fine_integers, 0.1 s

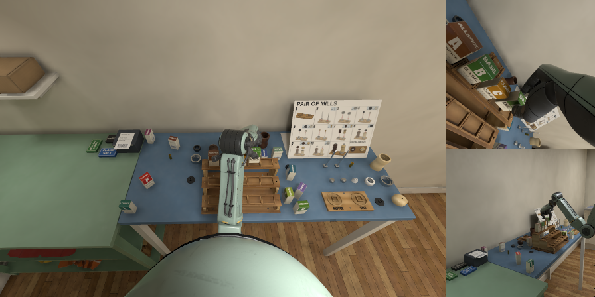R 612 -81 225, 9 -50 -86, 99 9 5, 14, tips 19 32 149, 20 78 151, 8 52 82, -14 50 73. Base. Head 5 50. Camera 106 7 837, 64 5 -77, 8 -100 0
61245,-8116,22472,18247,19724,-4379,1381,1927,3210,14873,2039,7775,15057,842,5228,8213,-1357,4977,7285,0,0,0,798,8787

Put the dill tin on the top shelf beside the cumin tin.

61271,-8266,22104,18221,19762,-4339,0,1931,3544,14790,2078,7391,14972,842,5228,8513,-1357,4875,7531,3,0,1,800,8787
